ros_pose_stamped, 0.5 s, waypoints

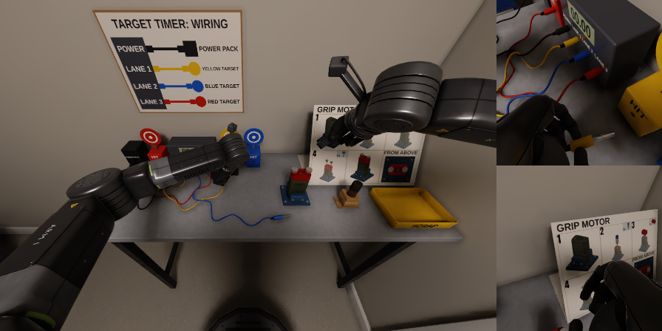R 488 -206 252, 33 33 -88, 71 -71 0, 15, tips 17 26 106, 17 68 108, 7 43 74, -10 41 66, -21 39 59. L 568 69 37, 36 -34 -87, -10 -94 33, 2, tips 17 -34 106, 19 -57 108, 7 -45 64, -10 -43 57, -22 -42 51. Base. Head 0 38. Camera 114 -1 503, 74 0 -67, 0 -100 0
right_pose: {position: {x: 0.4880, y: -0.2057, z: 0.2521}, orientation: {x: -0.896, y: -0.372, z: -0.224, w: 0.094}}
right_gripper: {position: 0.0150}
right_thumb: {thumb_x: 0.0170, thumb_y: 0.0259, thumb_z: 0.1063}
right_index: {index_x: 0.0171, index_y: 0.0682, index_z: 0.1077}
right_middle: {middle_x: 0.0065, middle_y: 0.0435, middle_z: 0.0738}
right_ring: {ring_x: -0.0101, ring_y: 0.0406, ring_z: 0.0658}
right_little: {little_x: -0.0211, little_y: 0.0392, little_z: 0.0594}
left_pose: {position: {x: 0.5679, y: 0.0695, z: 0.0370}, orientation: {x: 0.966, y: -0.020, z: 0.192, w: 0.173}}
left_gripper: {position: 0.0023}
left_thumb: {thumb_x: 0.0173, thumb_y: -0.0339, thumb_z: 0.1062}
left_index: {index_x: 0.0187, index_y: -0.0574, index_z: 0.1076}
left_middle: {middle_x: 0.0068, middle_y: -0.0449, middle_z: 0.0641}
left_ring: {ring_x: -0.0099, ring_y: -0.0426, ring_z: 0.0566}
left_little: {little_x: -0.0217, little_y: -0.0416, little_z: 0.0512}
base: {forward: 0.0000, left: 0.0000, turn_left: 0.000}
head: {pan: 0.000, tilt: 0.664}

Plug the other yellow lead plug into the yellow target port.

right_pose: {position: {x: 0.4884, y: -0.2064, z: 0.2518}, orientation: {x: -0.896, y: -0.373, z: -0.224, w: 0.094}}
right_gripper: {position: 0.0152}
right_thumb: {thumb_x: 0.0170, thumb_y: 0.0257, thumb_z: 0.1063}
right_index: {index_x: 0.0168, index_y: 0.0681, index_z: 0.1077}
right_middle: {middle_x: 0.0065, middle_y: 0.0435, middle_z: 0.0739}
right_little: {little_x: -0.0208, little_y: 0.0392, little_z: 0.0595}
left_pose: {position: {x: 0.5975, y: 0.0694, z: 0.0316}, orientation: {x: 0.966, y: 0.073, z: 0.197, w: 0.150}}
left_gripper: {position: 0.0000}
left_thumb: {thumb_x: 0.0176, thumb_y: -0.0369, thumb_z: 0.1047}
left_index: {index_x: 0.0186, index_y: -0.0538, index_z: 0.1059}
left_middle: {middle_x: 0.0068, middle_y: -0.0449, middle_z: 0.0640}
left_ring: {ring_x: -0.0101, ring_y: -0.0429, ring_z: 0.0566}
left_little: {little_x: -0.0213, little_y: -0.0416, little_z: 0.0511}
base: {forward: 0.0001, left: 0.0003, turn_left: 0.000}
head: {pan: 0.013, tilt: 0.657}
